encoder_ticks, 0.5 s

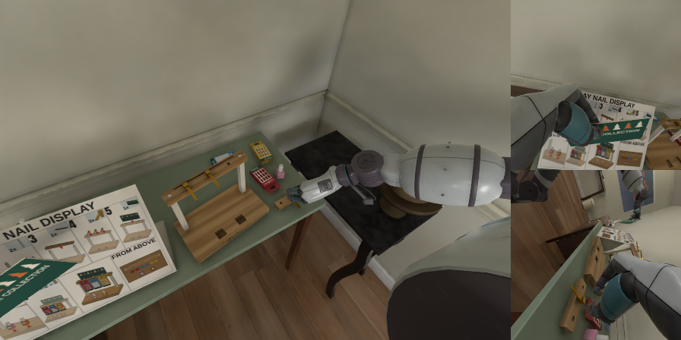R joints 19 79 -41 113 134 -24 -133, 509 -334 854, 62 18 -76, -15 98 11, 9, tips 22 37 153, 24 79 155, 9 54 92. L joints -27 40 45 137 79 -56 38, 406 393 1060, 23 -70 -68, -95 -31 1, 0, tips 22 -50 153, 25 -68 154, 9 -56 79. Torso joints 537. Base. Camera 141 -29 1510, 60 -25 -76, -38 -92 0
2262,2948,1583,3335,3571,1777,529,9,22,37,153,24,79,155,9,54,92,1736,2501,2556,3604,2949,1413,2479,0,22,-50,153,25,-68,154,9,-56,79,537,0,0,2048

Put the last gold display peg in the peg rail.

2271,2911,1578,3300,3543,1750,524,9,22,37,154,24,79,155,8,54,92,1736,2501,2557,3603,2950,1413,2478,0,24,-59,150,26,-59,150,9,-56,79,537,0,0,2048
